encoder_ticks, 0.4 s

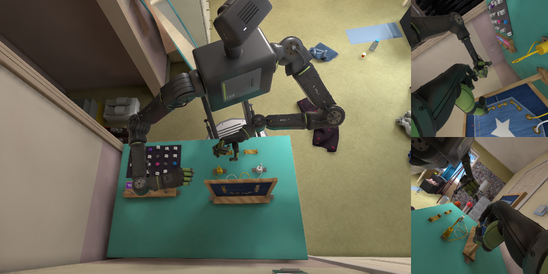R joints -14 54 17 95 132 -92 -88, 308 -322 174, 6 64 -76, 5 76 64, 6, tips 17 32 106, 18 62 108, 6 43 74, -10 41 65, -21 39 59. L joints 58 21 -104 127 -34 -37 6, 304 -163 211, 80 -58 -16, 57 82 -9, 28, tips 16 -17 107, 16 -77 108, 6 -44 74, -10 -40 66, -21 -39 59. Torso joints 436. Base. Camera 636 -207 1206, -42 0 -91, 30 94 -14
1892,2662,2243,3128,3554,1001,1043,6,17,32,106,18,62,108,6,43,74,-10,41,65,-21,39,59,2708,2291,861,3489,1663,1627,2117,28,16,-17,107,16,-77,108,6,-44,74,-10,-40,66,-21,-39,59,436,0,0,2048

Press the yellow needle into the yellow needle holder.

done
